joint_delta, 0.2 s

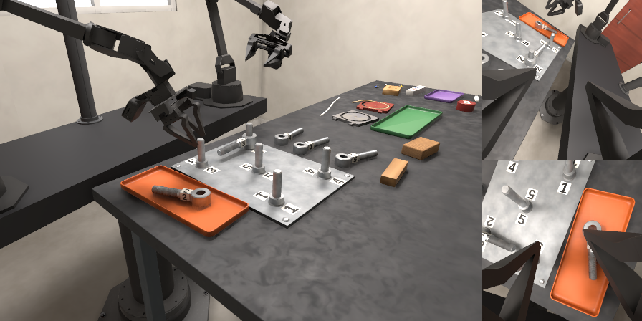R joints 49 11 102 -19 40 -145, 414 -135 121, 46 20 -86, 42 -91 1, 58. L joints -1 -14 129 63 82 79, 307 295 215, -5 -88 -47, -98 -5 20, 66. Camera 878 -654 394, -50 75 -43, 83 55 -1

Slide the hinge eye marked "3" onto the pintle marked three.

R539547433546504414505
